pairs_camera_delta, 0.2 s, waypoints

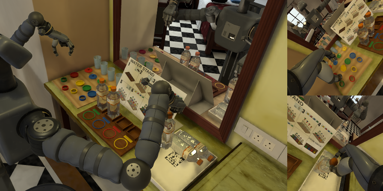R 114 86 1072, -8 78 62, 72 -38 57, 12, tips 16 28 124, 16 65 125, 7 45 63, -10 43 57, -22 41 51. L -444 -234 1358, -7 78 62, -94 15 -30, 53, tips 15 -13 124, 24 -80 125, 6 -81 125, -10 -40 66, -22 -39 60. Base. Camera 966, 7 -78 -62

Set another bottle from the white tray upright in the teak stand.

R: position x=-27 y=-14 z=+11 rotation rx=+0.0 ry=-0.4 rz=-0.3 grip=-12 thumb thumb_x=+1 thumb_y=+17 thumb_z=-5 index index_x=+2 index_y=-17 index_z=-6 middle middle_x=+0 middle_y=+0 middle_z=+0 ring ring_x=+0 ring_y=-1 ring_z=+0 little little_x=+1 little_y=+0 little_z=+1 | L: position x=-1 y=+0 z=+0 grip=-1 thumb thumb_x=+0 thumb_y=+0 thumb_z=+0 index index_x=+0 index_y=+0 index_z=+0 middle middle_x=+0 middle_y=+0 middle_z=+0 ring ring_x=+0 ring_y=+0 ring_z=-1 little little_x=+0 little_y=+0 little_z=+0 | base forward=+0 left=+0 turn_left=+0.0
